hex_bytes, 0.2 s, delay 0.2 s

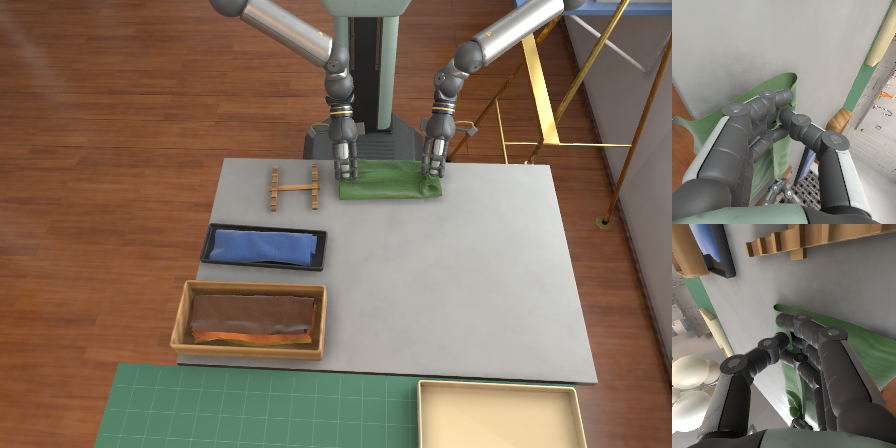R -10 1047 834, 6 68 -73, 3 73 68, 0, tips 0 -3 144, 23 1 145, 0 12 150, -23 0 145. L 223 1047 839, -16 67 -72, -5 -74 -67, 0, tips 0 4 143, 23 0 145, 0 -11 150, -23 0 145. Base. Camera 1870, -3 84 54, 100 4 0

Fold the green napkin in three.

7F88277DD7AE817818FA18007DE7F980081280380080F7EC8008178037FB7E07DD8568247F4F4C8008388018007E87F98007E67F48007EC7F9800800800
